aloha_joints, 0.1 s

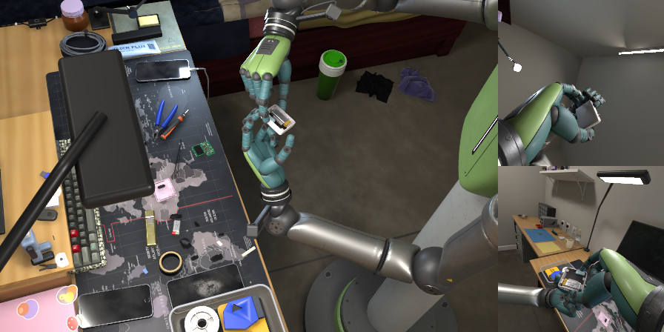R joints 61 24 -53 97 96 -62 -6, 485 76 342, -29 44 -85, 35 87 33, 27, tips 14 17 124, 14 75 125, 6 45 62, -10 43 56, -22 42 51. L joints 4 -4 -4 84 149 -67 16, 477 91 311, -22 -26 94, -91 39 -11, 63, tips 15 -8 125, 24 -87 125, 6 -87 125, -10 -40 66, -21 -39 59. Camera 396 734 1144, 10 -54 -83, -96 -28 7
[0.065, -0.075, -0.075, 1.474, 2.609, -1.177, 0.284, 0.66, 0.015, -0.008, 0.125, 0.024, -0.087, 0.125, 0.006, -0.087, 0.125, -0.010, -0.040, 0.066, -0.021, -0.039, 0.059, 1.061, 0.417, -0.926, 1.686, 1.684, -1.080, -0.113, 0.29, 0.014, 0.017, 0.124, 0.014, 0.075, 0.125, 0.006, 0.045, 0.062, -0.010, 0.043, 0.056, -0.022, 0.042, 0.051]

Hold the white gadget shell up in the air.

[0.098, -0.061, -0.113, 1.444, 2.671, -1.215, 0.236, 0.71, 0.015, -0.005, 0.124, 0.024, -0.089, 0.125, 0.007, -0.089, 0.125, -0.010, -0.040, 0.066, -0.021, -0.039, 0.059, 1.061, 0.417, -0.926, 1.686, 1.684, -1.080, -0.113, 0.12, 0.016, 0.046, 0.116, 0.018, 0.046, 0.117, 0.006, 0.045, 0.062, -0.010, 0.044, 0.055, -0.022, 0.042, 0.051]
